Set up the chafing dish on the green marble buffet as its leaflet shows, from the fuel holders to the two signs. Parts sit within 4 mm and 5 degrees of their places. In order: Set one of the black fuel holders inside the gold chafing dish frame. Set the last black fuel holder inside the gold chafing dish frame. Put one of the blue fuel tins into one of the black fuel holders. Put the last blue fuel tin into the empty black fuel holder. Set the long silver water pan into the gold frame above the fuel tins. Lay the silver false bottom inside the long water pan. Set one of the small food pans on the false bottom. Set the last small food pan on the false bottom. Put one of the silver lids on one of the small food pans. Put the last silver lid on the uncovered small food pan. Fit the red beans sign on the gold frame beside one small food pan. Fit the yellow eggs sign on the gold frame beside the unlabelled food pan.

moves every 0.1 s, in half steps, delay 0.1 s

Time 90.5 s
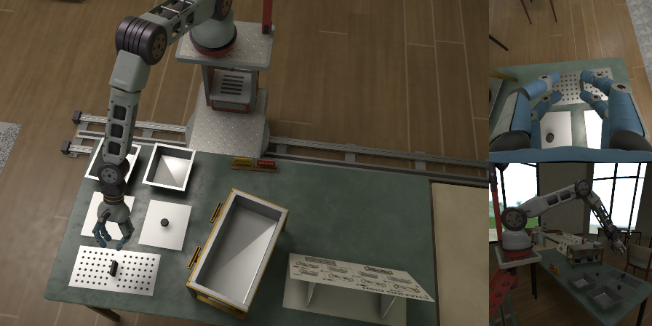C564 R396845352488579440402500519030t518477647i518523646m482523647r482477647e432729452

R459590496506494499500
R458594494503492499500
R461596493503494499500
R468590490503494499500
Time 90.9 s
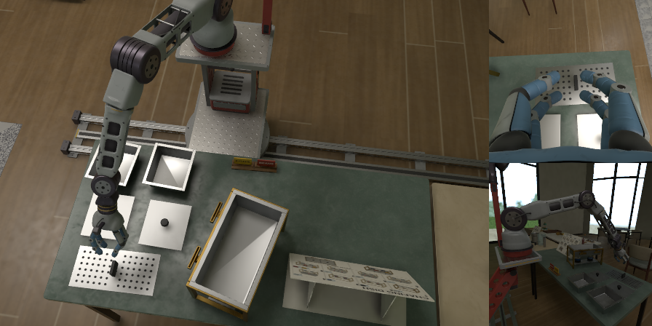C564 R388863351491581441401500515030t518477647i518523646m482523647r482477647e425744448

R478580490503496499500
R484566492
R491548492500498500500
R494534494
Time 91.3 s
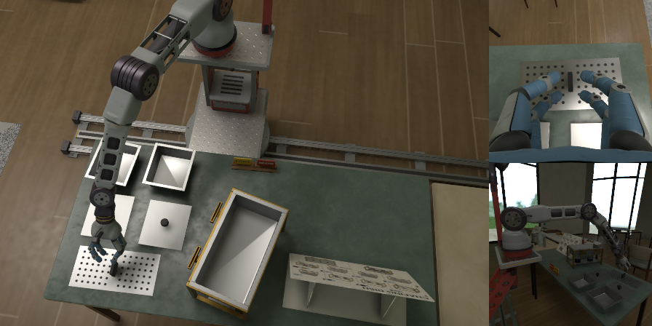C564 R383879350493582443401500513030t518477647i518523646m482523647r482477647e421761446

R498516496
R501506498500500500500
hold
hold
